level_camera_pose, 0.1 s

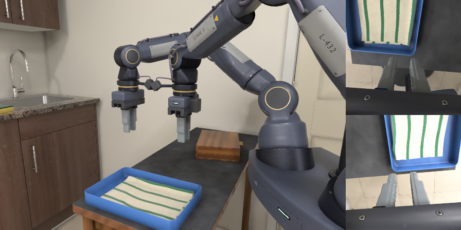R -138 209 760, 0 100 0, -46 0 -89, 20. L 33 211 672, 0 100 0, 45 0 89, 20. Base. Camera 411, 0 21 98, 100 -1 0
R466552440500600500454500411020 L508553418500600500545500589020 B500500500

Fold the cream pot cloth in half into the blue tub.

done
